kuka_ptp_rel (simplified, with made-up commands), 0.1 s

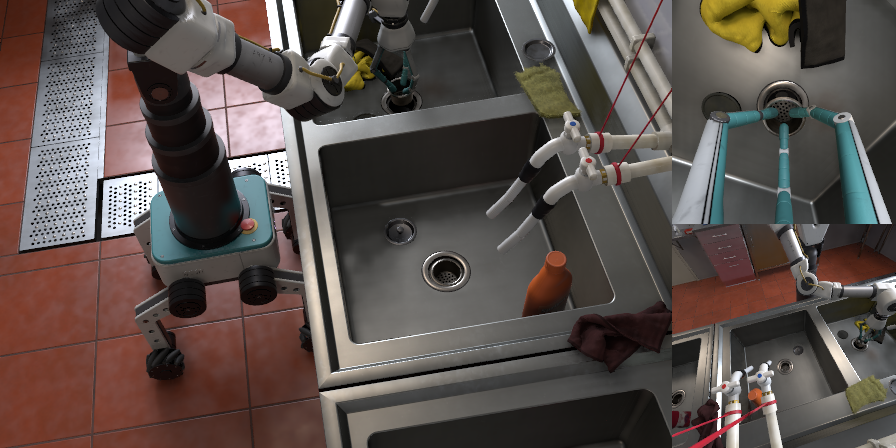R joints 42 -6 -73 69 31 -87 69, 512 163 51, 5 -1 -100, 100 -2 5, 20, tips 0 -17 199, 14 8 199, -14 8 198. Torso joints 294. Base. Camera 244 -1225 1441, 3 59 -81, 98 -16 -8

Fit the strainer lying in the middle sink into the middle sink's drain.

PTP_REL {A1 -0.06, A2 -0.14, A3 -0.13, A4 -0.58, A5 -0.04, A6 0.48, A7 -0.12}
GRIP(93.0)
SET_middle({middle_x -1.0, middle_y 0.6, middle_z 0.0})
